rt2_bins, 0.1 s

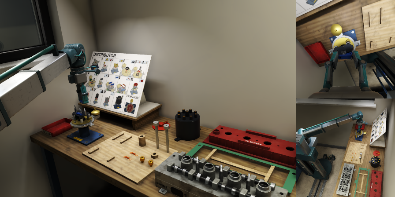R 368 -722 199, 0 0 -100, -96 28 0, 43. Base. Camera -609 -66 587, 62 -71 -34, -77 -63 -8

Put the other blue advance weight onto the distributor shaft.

0 129 128 121 128 128 132 164 128 128 128
